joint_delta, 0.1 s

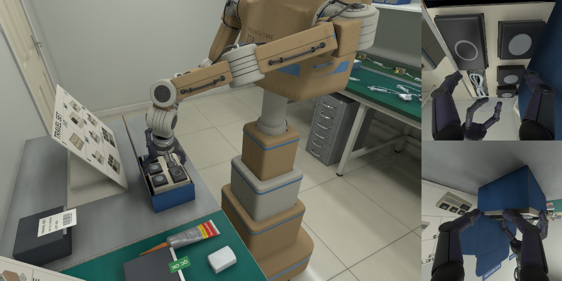R joints 18 11 -27 84 -32 -31 -68, 495 -51 935, 58 59 -56, -71 71 0, 40, tips 0 -28 146, 0 28 147. L joints 78 -8 -117 21 -57 33 -50, 501 82 931, -1 -31 -95, 100 -1 0, 109, tips 0 65 147, 0 -61 147. Torso joints 636. Base. Camera 633 740 1480, -35 -75 -56, -90 43 -1

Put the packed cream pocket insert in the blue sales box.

R500498494492511497490501t500500500i500501501 L497494465492522527521485t500475502i500539499 B500500500
